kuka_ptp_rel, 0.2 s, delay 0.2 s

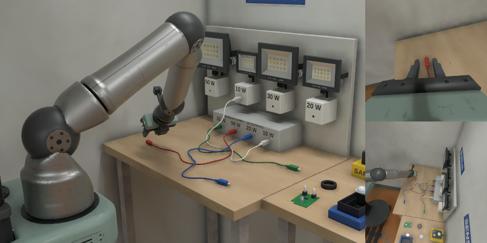R joints 7 59 44 102 -121 -11 54, 536 391 54, 12 76 -64, 99 -16 0, 34. Torso joints 516. Base. Camera -291 -888 573, 57 76 -30, 79 -61 -4

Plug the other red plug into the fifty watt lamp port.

PTP_REL {A1 -0.47, A2 1.95, A3 0.27, A4 -1.12, A5 0.20, A6 0.84, A7 -1.20}
